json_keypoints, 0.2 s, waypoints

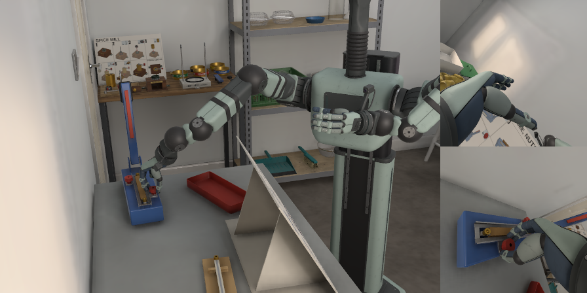R 596 -421 83, -1 -1 -100, -3 -100 2, 27, tips 12 19 105, 20 58 106, 5 59 105, -8 34 55. L 486 49 356, 37 -91 17, -92 -39 -10, 81, tips 13 10 103, 18 -89 104, 3 -89 105, -11 -90 102. Base. Camera 1606 509 755, -77 -52 -37, -54 84 -4
{"right": {"points": [596.7, -419.1, 202.5, 596.6, -397.2, 82.2, 595.4, -444.6, 82.9], "thumb": [12.3, 18.7, 104.6], "index": [20.0, 58.2, 105.8], "middle": [5.4, 59.1, 105.2], "ring": [-8.1, 34.0, 55.1]}, "left": {"points": [441.2, 158.9, 334.8, 439.5, 29.7, 350.5, 531.6, 69.0, 360.7], "thumb": [12.6, 10.3, 103.3], "index": [17.8, -89.0, 104.3], "middle": [3.3, -89.5, 105.3], "ring": [-10.6, -90.1, 102.1]}, "base": [0.0, 0.0, 0.000]}

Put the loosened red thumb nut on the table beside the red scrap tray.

{"right": {"points": [596.2, -418.6, 203.0, 593.7, -407.6, 82.8, 597.3, -433.4, 83.2], "thumb": [13.6, 29.7, 101.7], "index": [19.0, 50.6, 103.8], "middle": [5.4, 53.0, 103.2], "ring": [-8.2, 34.5, 53.7]}, "left": {"points": [441.0, 158.8, 334.8, 439.4, 29.6, 350.5, 531.5, 68.9, 360.8]}, "base": [0.0, -0.2, -0.001]}
